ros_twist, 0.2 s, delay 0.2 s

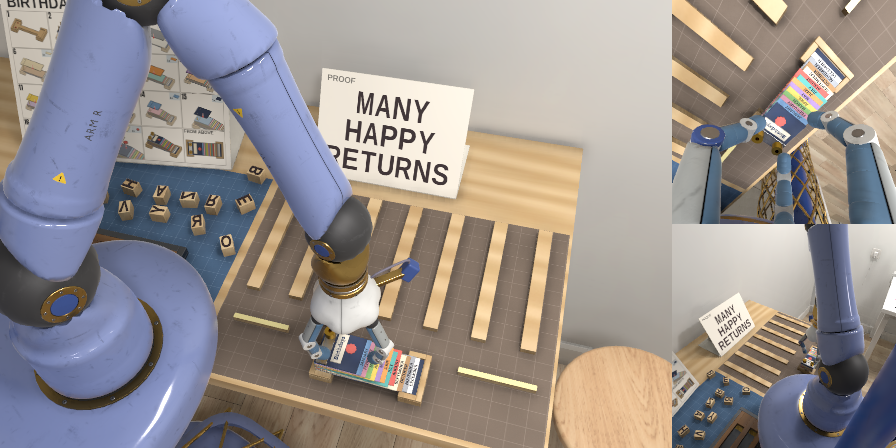R 286 -216 77, -1 0 -100, -87 -50 1, 57, tips 0 -32 146, 34 19 148, -33 19 148. Base. Camera -47 -514 896, 46 42 -78, 60 -80 -7

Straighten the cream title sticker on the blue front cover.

twist: {linear: {x: 0.000, y: 0.000, z: 0.000}, angular: {x: 0.00, y: 0.00, z: 0.00}}
gripper: {position: 0.049}
thumb: {thumb_x: 0.000, thumb_y: 0.000, thumb_z: 0.000}
index: {index_x: 0.000, index_y: 0.000, index_z: 0.000}
middle: {middle_x: 0.000, middle_y: 0.000, middle_z: 0.000}
cmd_vel: {linear: {x: 0.000, y: 0.000}, angular: {z: 0.00}}
